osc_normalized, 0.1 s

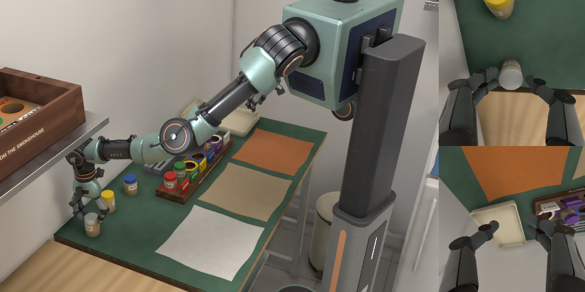R 486 -208 165, 33 4 -94, -11 99 0, 44, tips 0 -31 146, 12 30 146, -12 30 147. L 483 558 67, 0 0 -100, -95 -32 0, 45, tips 0 32 145, 12 -31 147, -12 -31 147. Base. Camera -624 1187 1106, 57 -62 -54, -72 -69 2

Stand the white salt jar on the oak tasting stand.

[0.000, 0.000, 0.000, 0.000, 0.000, 0.000, 0.30, 0.000, 0.000, 0.000, 0.000, 0.000, 0.000, 0.000, 0.000, 0.000, 0.000, 0.000, 0.000, 0.000, 0.000, 0.000, 0.43, 0.000, -0.010, 0.000, 0.000, 0.010, 0.000, 0.000, 0.010, 0.000, 0.000, 0.000, 0.000]
